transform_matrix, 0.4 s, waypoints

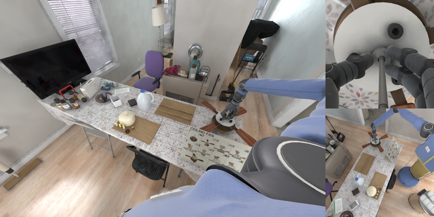R 516 -859 882, 0 0 -100, -33 -95 0, 17, tips 0 -20 176, 15 19 178, -15 19 177. Base. Head -23 46. Camera 128 -43 1699, 64 -27 -72, -39 -92 -1
matrix: 0.945 -0.326 -0.004 0.516 -0.326 -0.945 0.003 -0.859 -0.005 -0.002 -1.000 0.882; gripper: 0.017; thumb: 0.000 -0.020 0.176; index: 0.015 0.019 0.178; middle: -0.015 0.019 0.177
base: 0.000 0.000 0.000
head: -0.399 0.799

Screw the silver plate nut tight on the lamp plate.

matrix: 0.889 -0.458 -0.004 0.516 -0.458 -0.889 0.003 -0.859 -0.005 -0.001 -1.000 0.876; gripper: 0.000; thumb: 0.000 -0.017 0.175; index: 0.015 0.016 0.177; middle: -0.015 0.016 0.176
head: -0.397 0.799
